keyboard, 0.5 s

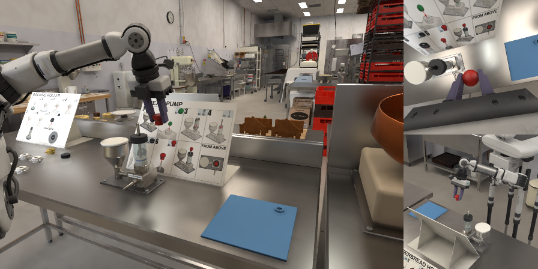R -129 148 728, 13 96 27, 89 0 -45, 32. Camera 405, -1 27 96, 100 3 0

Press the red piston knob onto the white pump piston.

> a70 r4 w70 i1 q9 l1 x6
